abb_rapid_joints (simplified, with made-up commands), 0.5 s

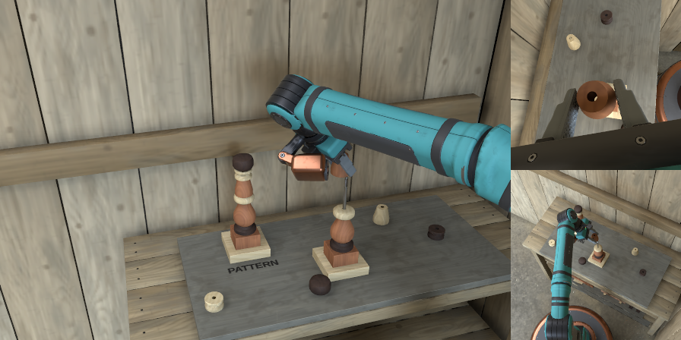R joints -49 -9 102 -37 94 -81, 477 275 1077, 39 -47 -79, -77 -64 0, 43. Camera -521 342 1602, 87 11 -48, 11 -99 -2
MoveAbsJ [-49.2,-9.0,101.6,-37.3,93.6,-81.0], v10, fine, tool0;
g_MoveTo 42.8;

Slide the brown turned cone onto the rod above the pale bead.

MoveAbsJ [-47.6,-9.7,102.4,-37.7,92.5,-82.2], v40, fine, tool0;
g_MoveTo 22.0;
